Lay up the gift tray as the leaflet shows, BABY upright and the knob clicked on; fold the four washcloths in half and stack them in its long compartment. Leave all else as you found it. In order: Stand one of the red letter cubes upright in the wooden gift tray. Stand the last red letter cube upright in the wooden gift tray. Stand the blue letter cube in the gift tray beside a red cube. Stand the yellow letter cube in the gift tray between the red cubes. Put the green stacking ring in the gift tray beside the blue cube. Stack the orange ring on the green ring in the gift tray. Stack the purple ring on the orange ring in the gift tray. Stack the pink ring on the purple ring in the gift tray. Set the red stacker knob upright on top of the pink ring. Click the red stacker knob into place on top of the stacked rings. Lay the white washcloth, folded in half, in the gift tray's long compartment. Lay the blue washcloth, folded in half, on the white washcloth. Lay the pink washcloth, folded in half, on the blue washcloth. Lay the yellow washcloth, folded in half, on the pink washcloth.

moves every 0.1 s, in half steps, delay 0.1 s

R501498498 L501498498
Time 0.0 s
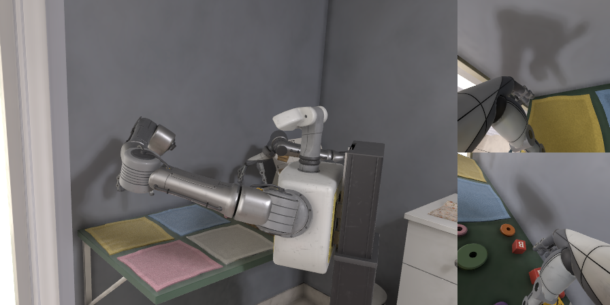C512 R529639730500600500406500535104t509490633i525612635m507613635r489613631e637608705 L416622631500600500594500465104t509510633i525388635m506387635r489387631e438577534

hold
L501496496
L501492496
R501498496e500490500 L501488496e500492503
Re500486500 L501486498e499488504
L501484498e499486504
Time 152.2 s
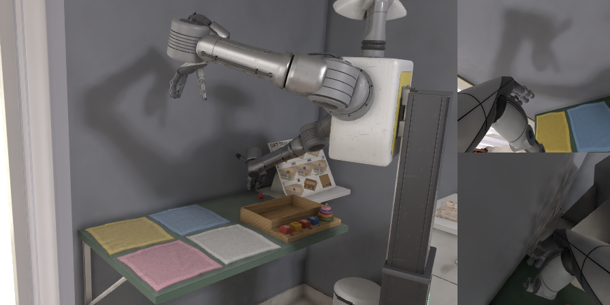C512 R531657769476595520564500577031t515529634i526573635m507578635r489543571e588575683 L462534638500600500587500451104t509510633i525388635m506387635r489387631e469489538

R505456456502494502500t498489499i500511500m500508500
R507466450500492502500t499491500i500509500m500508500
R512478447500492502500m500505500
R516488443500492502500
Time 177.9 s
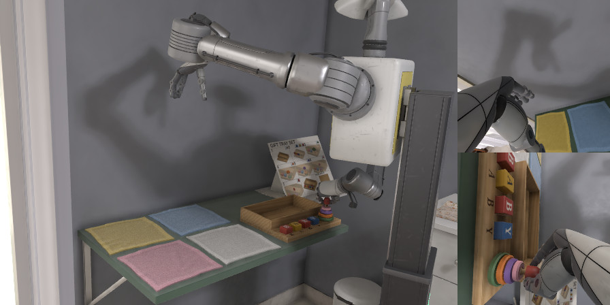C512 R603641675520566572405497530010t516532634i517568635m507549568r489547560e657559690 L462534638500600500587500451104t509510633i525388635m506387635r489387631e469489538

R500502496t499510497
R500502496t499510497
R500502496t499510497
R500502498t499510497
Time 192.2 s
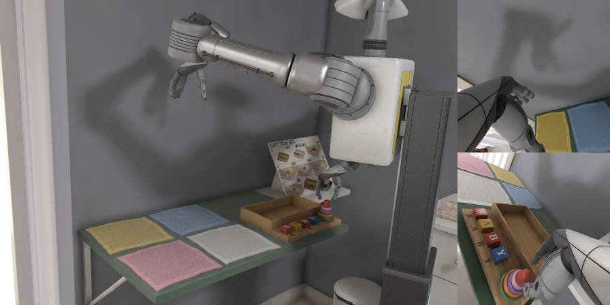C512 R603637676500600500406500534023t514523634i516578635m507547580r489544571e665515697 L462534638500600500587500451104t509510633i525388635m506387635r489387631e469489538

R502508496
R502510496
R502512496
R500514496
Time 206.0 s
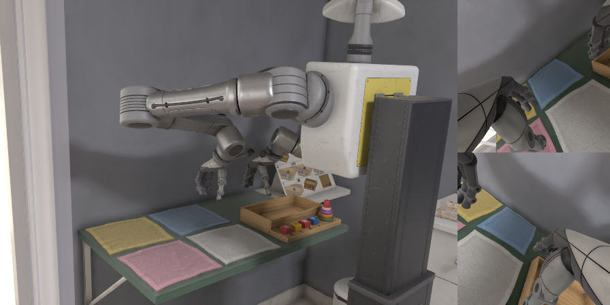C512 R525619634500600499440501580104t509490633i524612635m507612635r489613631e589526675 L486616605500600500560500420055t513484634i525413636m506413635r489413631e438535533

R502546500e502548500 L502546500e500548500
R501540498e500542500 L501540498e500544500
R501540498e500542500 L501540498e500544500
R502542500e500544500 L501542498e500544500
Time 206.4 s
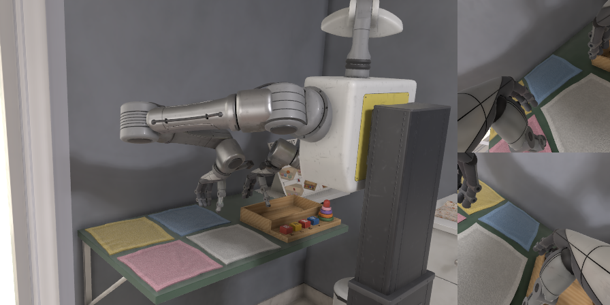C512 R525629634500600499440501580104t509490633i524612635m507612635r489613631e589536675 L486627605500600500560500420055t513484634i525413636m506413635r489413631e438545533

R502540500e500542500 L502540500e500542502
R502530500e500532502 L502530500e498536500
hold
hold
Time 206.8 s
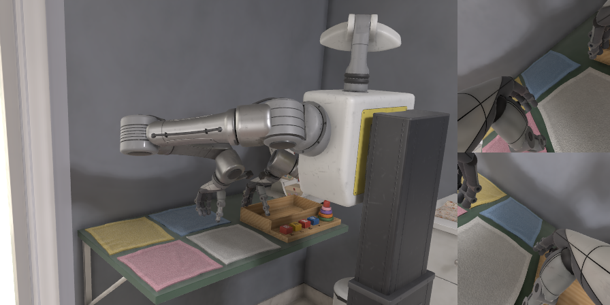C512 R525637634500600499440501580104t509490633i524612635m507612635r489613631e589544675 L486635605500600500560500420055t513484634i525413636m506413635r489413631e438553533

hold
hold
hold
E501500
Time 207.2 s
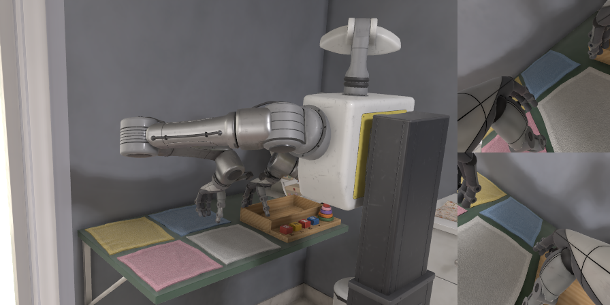C512 R525638634500600499440500580104t509490633i524612635m507612635r489613631e589545675 L486635605500600500560500420055t513484634i525413636m506413635r489413631e438554533

E516499
R501500498 E544497
E580495
E610493
E628492
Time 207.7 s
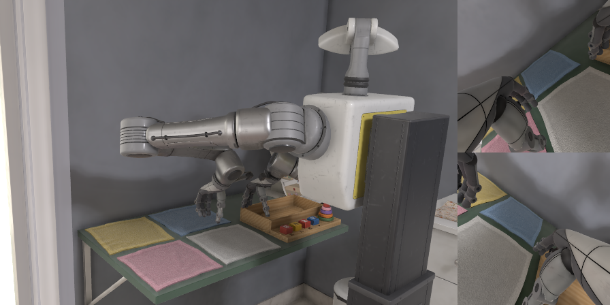C512 R525638634500600499440501580104t509490633i524612635m507612635r489613631e589545675 L486635605500600500560500420055t513484634i525413636m506413635r489413631e438554533

E628492
E611493
E577496
hold
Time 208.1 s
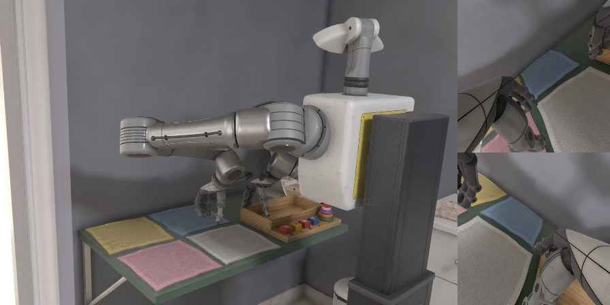C512 R525638634500600499440501580104t509490633i524612635m507612635r489613631e589545675 L486635605500600500560500420055t513484634i525413636m506413635r489413631e438554533

hold
hold
hold
hold
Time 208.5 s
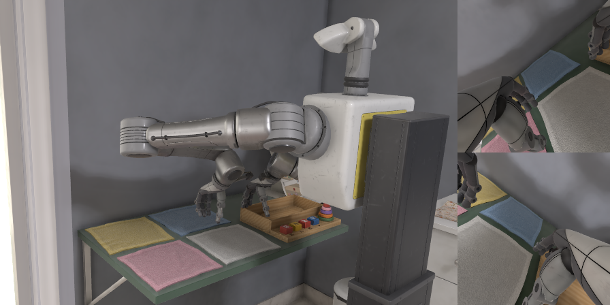C512 R525638634500600499440501580104t509490633i524612635m507612635r489613631e589545675 L486635605500600500560500420055t513484634i525413636m506413635r489413631e438554533

hold
Rt500502500i500499500m500499500r500499500 L503500499
R501504498t501506501i500494501m500496500r500496500 L503506499
R501510498t501509501i500491501m500493500r500492500 L503514499
R501518498502500501500t502510500i500490500m500490500r500490500 L501524498502500501500
R500524500t502510500i500490500m500489500r500489500 L501530498
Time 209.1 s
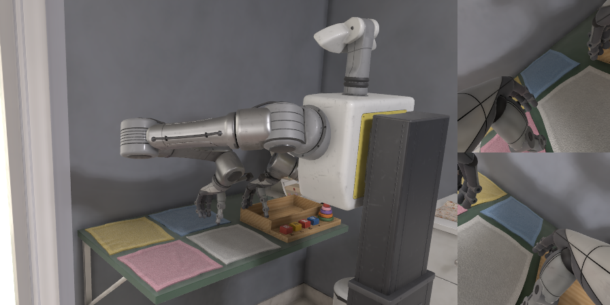C512 R525638634500600499440501580099t509494634i524608636m507610635r489610631e589546675 L486636605500600500560500420055t513484634i525413636m506413635r489413631e438555533

R500532500502500501500t502510500i500490500m500489500r500490500 L503540499502500501500
R500538500502500501500t502510500i500490500m500489500r500490500e494530494 L503546499
R501544498t501505500i500490500m500489500r500489500e493532493 L503550499502500501500
R501546498502500501500t501504500i501497500m500495500r500495500e493532493 L503550499502498501500
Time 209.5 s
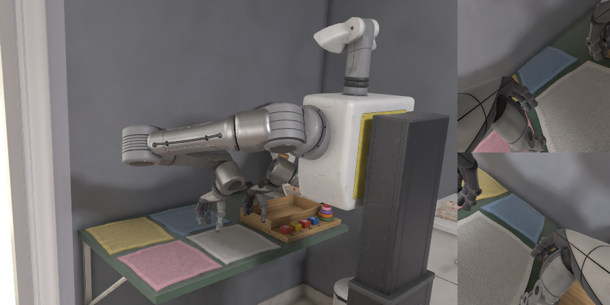C512 R525645634500600501440499580069t512508634i524593636m507595635r489595631e588551674 L487644605499600501560501420055t513484634i525413636m506413635r489413631e439561533

R501544498t501504500i501497500m500495500r500495500 L501548498
R500540500i500498500m500498500 L501546498502500501500
R501536498t500503500i500497500 L503538499
R503530499t501512499i499492499m500495499 L504530498
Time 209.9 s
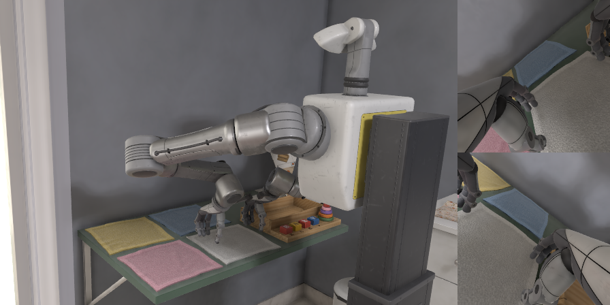C512 R525655634499600501440499580057t513514634i525588636m507587635r489588631e587558672 L486655606499600501560502420055t513484634i525413636m506413635r489413631e441568533

R503522499t500501500i500499500m500499500 L501520498
R501514498501498503500i500502500m500501500 L501516498
R501508498
Rm500501500 L501502498
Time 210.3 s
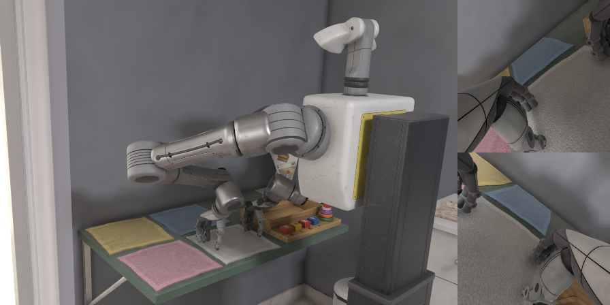C512 R525660634499600501440498580051t513518634i525585636m507586635r489587631e588563671 L487660605499600502560502420055t513484634i525413636m506413635r489413631e442571533

Rt500499500
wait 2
R503500499 L503500499
R503502499 L503502499
R501504498 L501504498
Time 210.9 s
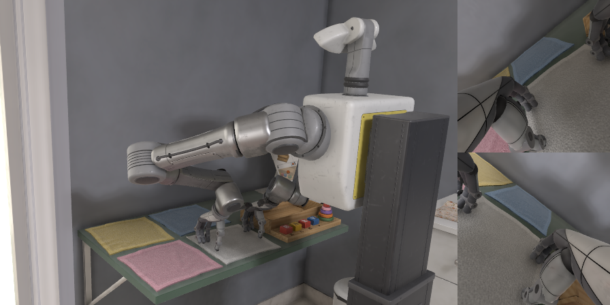C512 R525660634498600501439498580055t513515634i525587636m507587635r489587631e588563671 L487661605499600502560502420055t513484634i525413636m506413635r489413631e442572533

R501504498 L501506498
R501504498 L501506498
R501506498 L503506499
R501506498 L503506499
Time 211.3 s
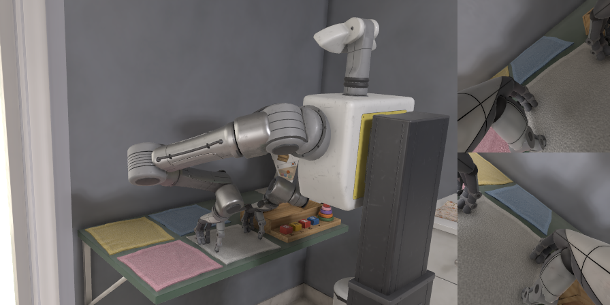C512 R525662634498600501439498580055t513515634i525587636m507587635r489587631e588564671 L487662605499600502560502420055t513484634i525413636m506413635r489413631e442572533

R500506500 L501506498t500501500
hold
hold
hold
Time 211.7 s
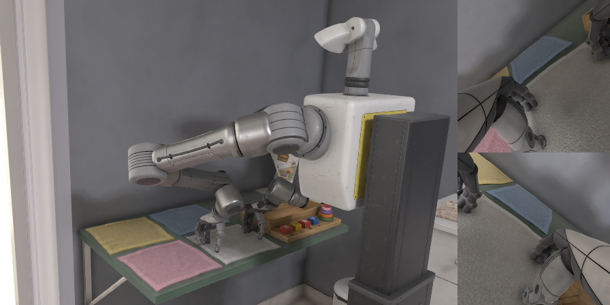C512 R525662634499600501439498579055t513515634i525587636m506587635r489587631e588564671 L487662605499600502560502420055t513484634i525413636m506413635r489413631e442572533

Rm500500501
R503504499t500501500i500499500r500497500 Lt500499500i500501500r500503500
Rt500508500i500495500m500498500r500494500 Lt500492500i500505500m500502500r500506500
Rt501515498i500492499m500496499 L501504498t501485498i500509499m500504499r500505500
Rt501518498i499490499m500495499 Lt501480497i499511498m500506499
Rt502522496i499489498m500493499r500497500 Lt502475495i499513498m500508499r500503500
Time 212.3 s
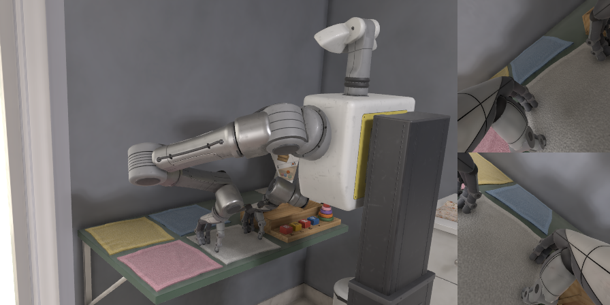C512 R525662634499600501439498579050t513518634i525583635m506585635r489582631e588564671 L487662605499600502560502420051t513482634i525416635m506414635r489418631e442572533

Rt500513498i500493499m500494500r500495500 Lt501486498m500507500r500505500
Rt499504500m500495500r500494500 Lt499497500i500505500r500506500
Rt498497501i500498500m500496500r500494500 L504504498t498504502m500504501r500506500
R502504497t498495502i500499501r500495500 Lt498506502r500505500
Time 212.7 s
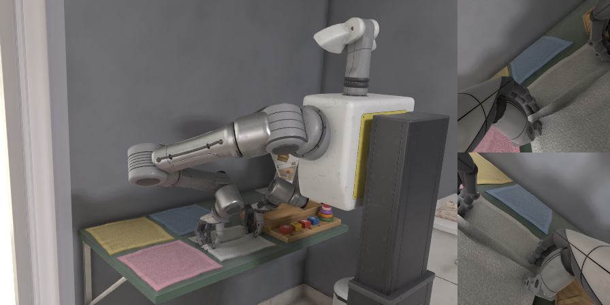C512 R525662635498600502439498580025t516535631i524574634m507579634r489577631e588565671 L486662606499600502560502420021t517462631i524427634m506422634r489423631e443573533

Ri500500501m500498501 L502506497t498506502i501500501r500504500
R504506498t499495502m500498501r500497500 Lt498506502m500503500r500503500
Lr500502500
Rt499494501r500499500 Lt499506501i500498500m500502500r500501500
Rt498491501i500503500m500501500r500504500 Lt498509501i500495500m500499500r500496500
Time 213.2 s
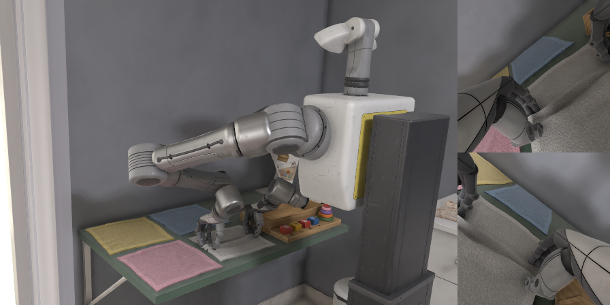C512 R525662635498600502439497580025t516534633i524574635m507577635r489571631e588565671 L486662606499600502560503420024t516466633i524427635m506423635r489429631e443573533

R504506498t498487501i500506500m500503500r500509500 Lt498513502i500492501m500496501r500491500
Rt498487501i501507500m500504500r500510500 Lt498513502i501492501r500490500
Rt498487502i501507501m500505501 Lt498514502i501492501m500495501
Rt498487502i501506501 Lt498514502i501493501
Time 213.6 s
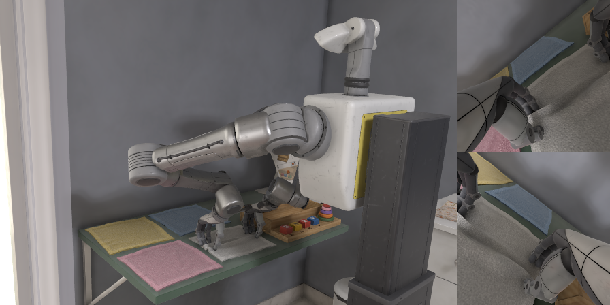C512 R525662635498600502439497580033t515529633i524578635m506578634r489579631e588565671 L486662606499600502560503420031t515470633i524423635m506422635r489421631e443573533

Rt498487502m500504502 L501506498t497515501i501494501m500495501
Rt498486501m500504501 Lt497516501i500495501
Rt498486501i500502500 Lt497515500
R504506498t498486501 Lt498513500
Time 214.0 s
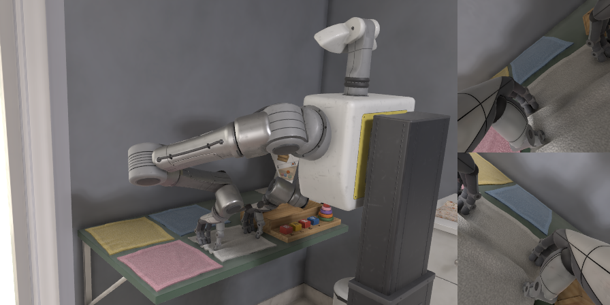C512 R525662635498600501439498580042t514523634i525582636m506581635r489582631e588565671 L486662606499600502560502420043t514478634i525419636m506419635r489418631e443573533

Rt499497501i500499500m500501501r500497500 Lt500501500i500501499m500499500r500503500
Rt500506500i499495500m500498500r500495500 Lt501490500i500505499m500502500r500506500
Rt501515497i499491498m500495499r500495500 Lt502480497i500510498m500505499
R503506499t502522495i499488498m500493498 Lt503470493i499516497m500508498
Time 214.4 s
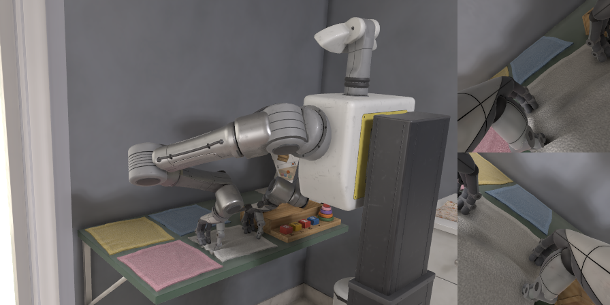C512 R525662634498600501439498580043t514522634i525580636m507581635r489578631e588565671 L487662606499600502560502420045t514480634i525420635m506418635r489422631e443573533

Rt502523494i499489497m500492498r500498500 Lt503466490i499517496m500510497
Rt500513497i500493499r500497500 Lt501481495i499511498m500508499r500503500
Rt499501500i500497500m500496500r500495500 L502504497t498499501i500504500r500505500
R504504498t498494503i500500501m500498501 L503504495t497507503i500502500m500502501r500506500
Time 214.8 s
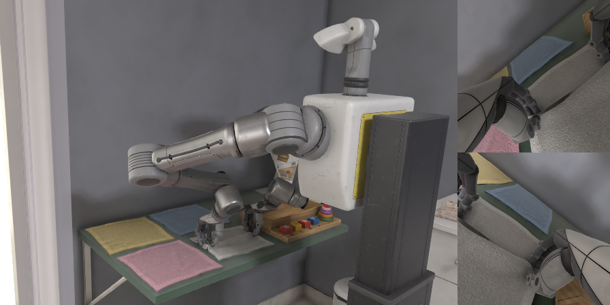C512 R524662635498600501439498580013t518543630i524570633m507574633r489575631e588565671 L486663606499600502560502420005t519452628i524433633m506427633r489426631e443573533

R504506498t498493503i500501501r500496500 L503506495t497508504i500501501m500502501r500506500
Rt498493502i500502501m500499501 Lt497509504i500500501
Rt498494502r500497500 L502508497t498508503i500499501m500501501
R504508498 Lm500502501r500502500
Rt499494502r500499500 Lt498507502m500501501r500501500
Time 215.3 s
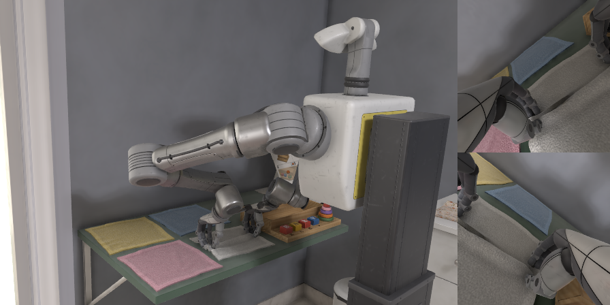C512 R524662635498600502439497579019t517537632i524571634m506573634r489570631e588565671 L486663606499600503560503420012t517459632i524433634m506428634r489433631e443573533

Rt498492502i501503501m500501501r500503500 Lt498510502i501495501m500499501r500496500
Rt498489502i501505501m500502501r500506500 L503508495t498513502i501492501m500496500r500491500
R504506498t498488502i501505501m500503501r500507500 Lt497514502i501491501m500495501r500491500
Rt498487502i500506501m500503501 Lt498514502i501491501
Rt498487502i500505501m500503501 Lt497514502i500492501m500496501
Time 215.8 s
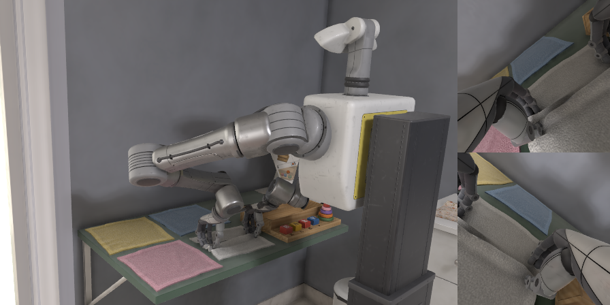C512 R525662634498600502439497580023t516534633i525573635m506574634r489575631e588565671 L487662606499600502560503420021t516465632i525430634m506426634r489426631e443573533

R503508499t498487502i500505501m500504502 L501506498t497515502i500492501m500496501
Rt498486502 Lt497515502m500496501
Rt498488502i501501501m500502502r500498500 Lt499505501i501497501m500498501r500502500
Lt500495500i500503500m500501500r500505500
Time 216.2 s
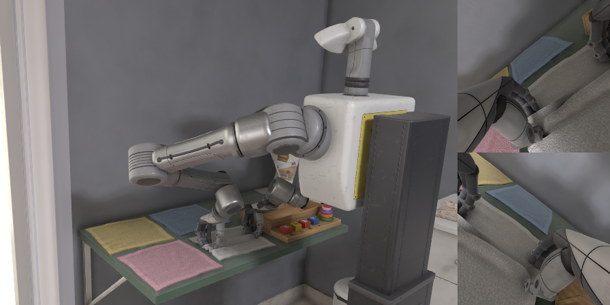C512 R524662634498600502439497580029t515530633i524576636m506575635r489577631e588565671 L487662606499600502560502420031t515471633i524423635m506424635r489424631e443573533

R505506499t498489501i501500500 Lt501486497i500508499m500504499
Lt502477493i499513497m500507498
Rt499498500i500497499m500499500r500497500 L499506497t503472490i499516496m500509498
R503508499t501509499i499492499m500497499r500494500 Lt501482494i499512497r500502500
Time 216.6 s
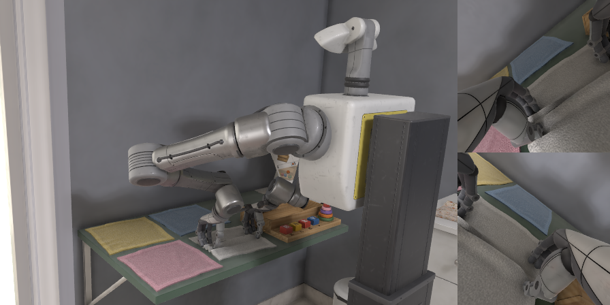C512 R525662634498600502439498580034t514525634i525576636m506575636r489575631e588565671 L487662606499600502560502420017t517461631i524429634m506427634r489428631e443573533

Rt502519496i499488497m500495498r500494500 L502504497t499495499i499506499r500503500
Rt503529491i498484495m500492497 L502506497t498502502i500503500m500503501r500504500
R503506499t502524493i499489497r500498500 Lt498505503i500502500
Rt500508498i499496499m500497500r500498500 Lt498507503i500501500m500502500r500503500
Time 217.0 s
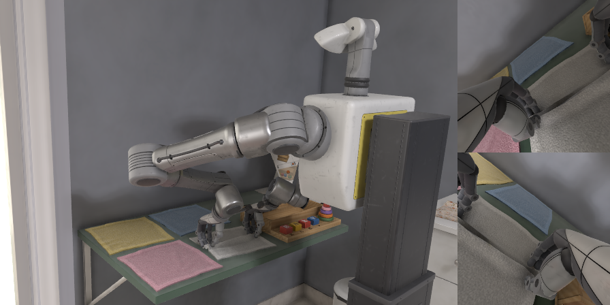C512 R525662634498600501439498580012t517540631i524565633m507570634r489569631e588565671 L486663606499600502560503420004t519451629i524433634m506430634r489431631e443573533

R503504499t498499501i500499501r500497500 Lt498507503r500503500
R503506499t498497501i500500501m500500501r500497500 Lt498507503i500499501m500501501
Rt498495502i501501501m500500501r500497500 Lt498508503
Rt498495502 Li501498501
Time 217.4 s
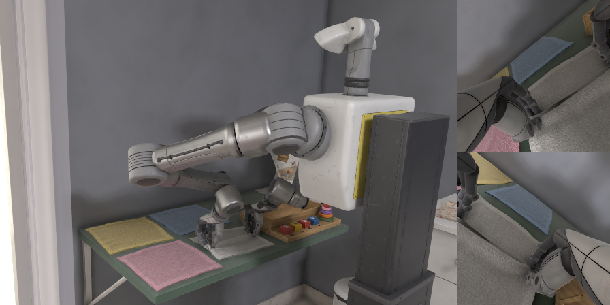C512 R525662634498600502439497579007t517542631i524563634m506567633r489565631e588565671 L486662606499600502560503420008t518457632i524433634m506431635r489435632e443573533

Rt498495502i500502501 Lt498507501m500501500
Rt498494502i500504501m500502501r500503500 L503506495t498508501m500499500r500497500
Rt498492502i500506501m500504501r500506500 Lt498510502i500496501r500494500
Rt498491502i501506501m500504502r500507500 Lt498510502m500499501r500494500
Rm500503502r500503500 Lt499508502i500498501m500501501r500498500
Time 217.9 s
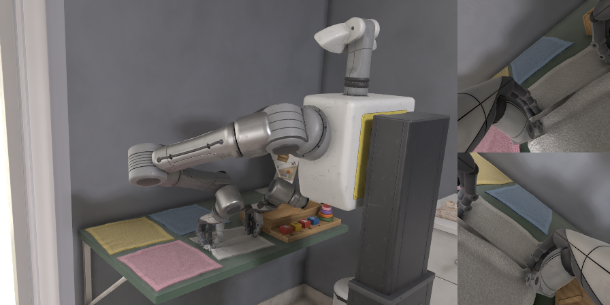C512 R525662634498600502439497580011t517539632i524566634m506567634r489567631e588565671 L486662606499600502560503420014t517462632i525432635m507430635r489432632e443573533

Rt498491502i501503501m500502502 Lt499508502
Rt499495502i500500501m500500501r500497500 L501508498t499503501i501501500m500503500r500503500
Rt500504500i500498500r500495500 Lt500498500i500501500m500502500r500505500
Rt501514496i499493498m500497499 L502506497t501489497i499506498m500504498r500505500
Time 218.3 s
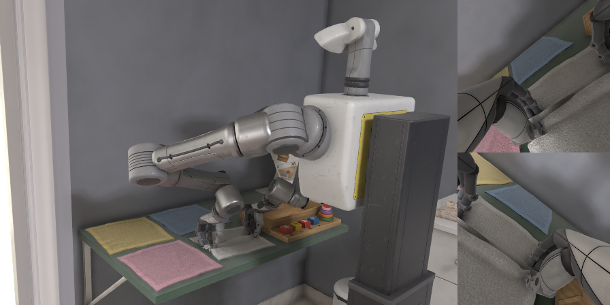C512 R525662634498600502439497580015t516537633i525568635m506568634r489570631e588565671 L486662606499600502560503420017t516465633i524433635m506430635r489431632e443573533

Rt502520492i499489496m500495498r500496500 Lt502481494i499510497m500506498
Rt502522491i498488496m500493498 Lt503474490i498515495m500509497r500502500
R503504499t501517493 Lt502479491
Rt502521490i498488496m500493498 Lt502479490i498515494m500508497r500502500
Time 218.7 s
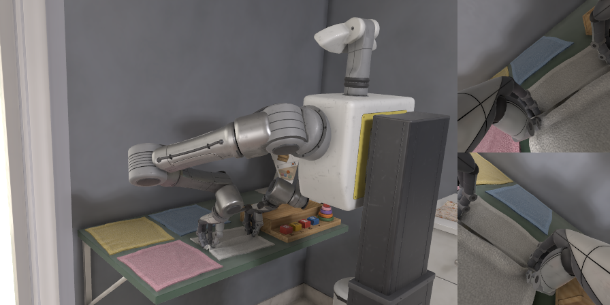C512 R525662634498600502439498579004t518544631i524563633m507566634r489564631e588565671 L486662606499600502560502420002t518454631i524436634m507434634r489436632e443573533

R503506499t502523489i499486495m500492498r500499500 Lt502479490m499508497r500502500
Rt502524488i499485494m499492497r500498500 Lt502478489i498516494m499508497r500503500
Rt502524488 Lt502478489i498517494m499509497
Rt502525488m499492497r500498500 Lt502478489
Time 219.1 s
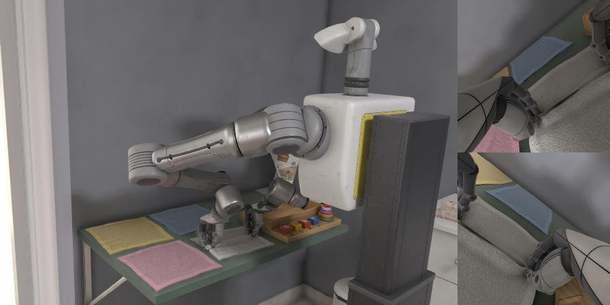C512 R525662634498600502439497579002t518545631i525563634m506564634r489563631e589565671 L487662606499600502560503420001t518453631i523436634m506435634r489438632e443573533

Rt502525488 Lt502477489i499518493r500501500
R503508499t502525488i497485494m500492497 Lt502476488m500509497r500502500
Rt502525488i497484494m500491497 L502504497t502476488i498518493
R503506499t502525488r500499500 Lt502476488
Rt502525488 Lt502476488m500510496
Rt503526488 Lt502476488i498519492r500501500
Rt503526488r500499500 Lt502475487
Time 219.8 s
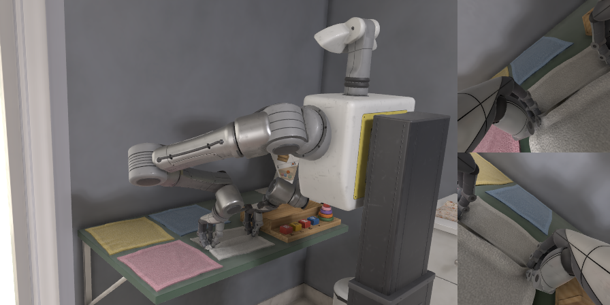C512 R525662634498600502439497579002t518546632i524563634m506564634r489561632e589565671 L487662606499600502560503420000t518453631i525438635m506437635r489441632e443573533

Rt503526487m500491496 Lt502475487
Rt503526486i498483493m500490496r500498500 Lt502475487
Rt503526486 Lt502475488
Rt503526486 Lt502475488
Rt503526487 Lt502475487m499510496r500501500
R503504499t503526487 L501502498t502475487
R503496499t503526487 L501496498t502475487
R503486499t503526487i497482493 L501486498t502475487m500511496
R503474499501502498500t503526487 L501472498t502475487
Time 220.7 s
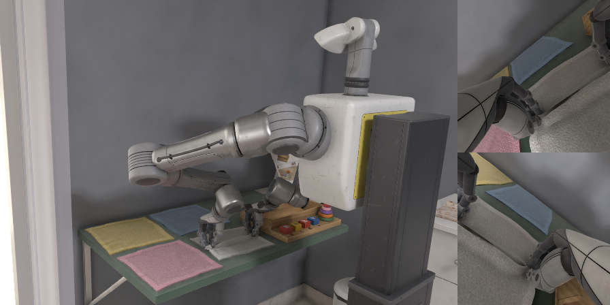C512 R525662634498600501439498580001t518546632i525563634m507564635r489559632e589565671 L487662606499600502560502420000t518452631i526438635m506437635r489442632e442572533

R503462499t503526487m499490496e496470507 L502460497t503475487i495519492
R501452498t503527486 L502452497t503475487r500501500
R503446499t503527486 L501448498t503474487
R502446501t503527486i498481492r500499500 L500446500t503474487i498520492
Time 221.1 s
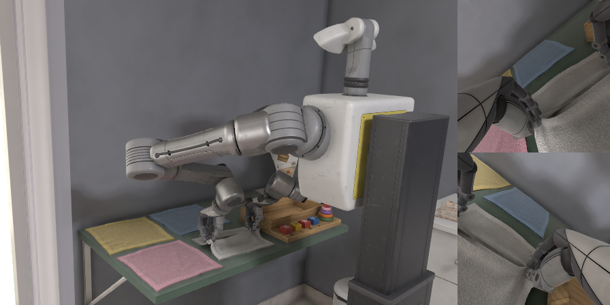C512 R525655634499600502440498580001t518546632i524564635m506563635r489559632e589560672 L487655605499600502560502420000t518452631i524438635m507438635r489442632e441568533

R503448502t503527486e502458508 L503446499499498502500t503474487
R502446501t503527486e499450509 L503446499t503474486m499511495
R503446502t503527486 L502446501t503473486i498521491r500501500
R502446501t503527486 L502446501t503473486
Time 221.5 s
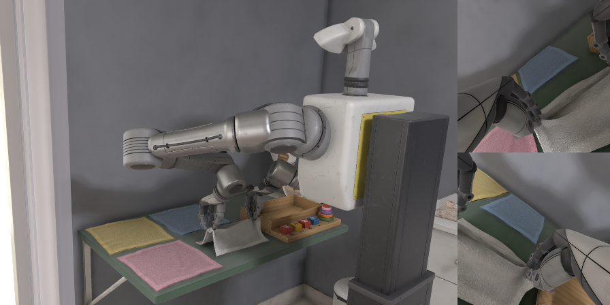C512 R525644635499600502440498580001t518546632i524564635m506562635r489558632e589552674 L487644606498600502561503421000t518452632i524438635m507438635r489443632e439561534

R503446502499498497500t503527486 L503446499t503473486
R503446502t503527486 L504446500t503473486i491517493m500511495r500501500
R503448502t503527486e507456504 L503448502498498499500t503473486i490515493
R505452503t503527486e507456504 L503452502t503473486i491516493
